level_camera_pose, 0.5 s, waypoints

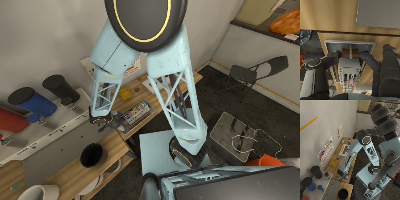R -212 712 261, 14 98 17, -66 -3 75, 49, tips 0 -37 175, 30 103 173, 0 36 178, -30 96 176. Camera 757, 0 83 55, 100 0 0
R447678315514598517434497575049t500500500i500500500m500500500r500500500

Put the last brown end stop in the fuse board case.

R448669317514598517433497574068t500490501i500514490m500509500r500519489
